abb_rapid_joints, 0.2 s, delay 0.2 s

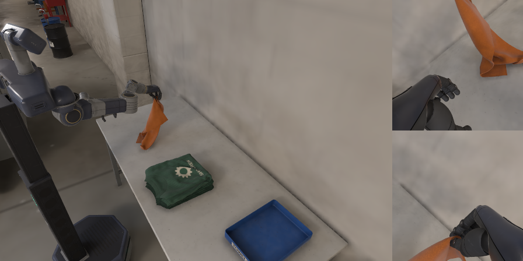R joints -1 76 -91 48 23 -53 78, 732 23 347, 36 -1 -93, 93 -4 36, 0, tips 15 41 125, 22 52 126, 2 49 125, -13 47 122, -28 49 109. L joints 85 48 -110 94 34 -38 17, 480 275 181, 8 -2 -100, -98 20 -9, 63, tips 15 -8 124, 21 -86 125, 4 -86 125, -12 -87 122, -28 -88 109. Torso joints 800. Base. Camera -221 -1302 1231, 57 57 -59, 70 -71 -1
T_ROB_R: MoveAbsJ [-0.8,76.4,-91.3,48.1,23.2,-52.7,77.8], vmax, fine, tool0;
T_ROB_R: g_MoveTo 0.0;
T_ROB_R: Set_thumb [15.0,40.7,124.9];
T_ROB_R: Set_index [22.0,52.0,126.2];
T_ROB_R: Set_middle [1.9,48.8,125.3];
T_ROB_R: Set_ring [-12.8,46.7,121.9];
T_ROB_R: Set_little [-28.1,48.6,108.8];
T_ROB_L: MoveAbsJ [85.1,47.8,-109.8,94.5,33.8,-37.5,16.6], vmax, fine, tool0;
T_ROB_L: g_MoveTo 62.8;
T_ROB_L: Set_thumb [15.0,-7.9,124.3];
T_ROB_L: Set_index [21.0,-85.6,125.2];
T_ROB_L: Set_middle [3.9,-85.8,125.3];
T_ROB_L: Set_ring [-12.1,-86.7,121.9];
T_ROB_L: Set_little [-27.7,-88.1,108.9];
Set_torso [800.5];
Set_base [0.0,0.0,0.0];

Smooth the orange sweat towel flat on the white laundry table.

T_ROB_R: MoveAbsJ [1.4,79.0,-89.5,52.0,24.9,-55.6,75.1], vmax, fine, tool0;
T_ROB_R: Set_thumb [20.0,77.2,105.1];
T_ROB_R: Set_index [18.5,28.8,115.1];
T_ROB_R: Set_middle [4.7,39.3,120.0];
T_ROB_R: Set_ring [-12.8,47.0,122.0];
T_ROB_R: Set_little [-28.0,48.5,108.7];
T_ROB_L: MoveAbsJ [81.7,35.0,-106.5,91.0,15.4,-41.6,26.7], vmax, fine, tool0;
T_ROB_L: g_MoveTo 62.4;
T_ROB_L: Set_thumb [15.0,-8.2,124.3];
T_ROB_L: Set_index [21.0,-86.2,125.2];
T_ROB_L: Set_middle [3.9,-86.4,125.2];
T_ROB_L: Set_ring [-12.2,-86.9,121.9];
T_ROB_L: Set_little [-27.7,-88.2,108.9];
Set_base [0.0,-0.1,0.0];
